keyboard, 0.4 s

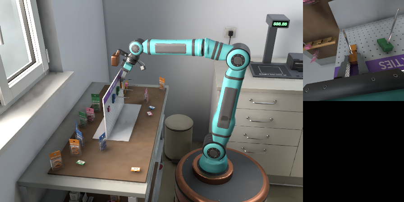R -184 728 1634, -45 89 6, -14 0 -99, 21. Camera 1768, -1 48 88, 100 1 0

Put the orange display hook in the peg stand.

> f10 x21
